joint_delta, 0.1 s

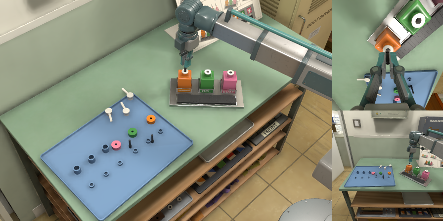R joints -16 96 123 122 0 -96 -74, 725 193 144, 0 0 -100, -100 1 0, 6. Torso joints 612. Base. Camera -8 992 1184, 46 -44 -77, -68 -73 1

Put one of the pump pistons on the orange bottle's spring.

R501498500500504499500498
